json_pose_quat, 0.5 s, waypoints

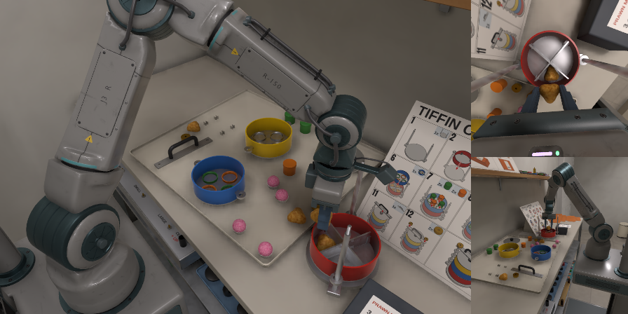R 463 -206 115, 1 0 -100, -87 -50 -1, 40. Base. Camera 55 -482 668, 45 62 -64, 79 -62 -5
{"arm": {"position": [0.463, -0.206, 0.115], "rotation": [0.004, -0.865, 0.501, -0.002], "gripper": 0.040}, "base": [0.000, 0.000, 0.000]}

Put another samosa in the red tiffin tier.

{"arm": {"position": [0.502, -0.286, 0.099], "rotation": [-0.001, -0.861, 0.509, -0.003], "gripper": 0.039}}
